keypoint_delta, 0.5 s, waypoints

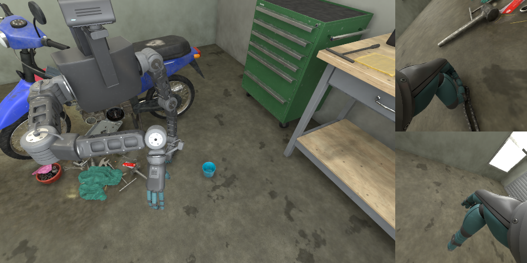R -125 687 357, 8 99 6, -15 7 -99, 96, tips 15 -12 123, 21 106 124, 4 106 125, -13 107 122. L -242 1370 990, 5 99 13, 35 -14 93, 0, tips 18 -36 107, 19 -52 107, 7 -45 64, -10 -42 57. Base. Camera 1370, 0 72 70, 100 0 0

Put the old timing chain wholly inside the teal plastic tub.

R499500499499500499499500499 L498500498500501499500500499t500498499i501502499m500501503r500500502 B482429342
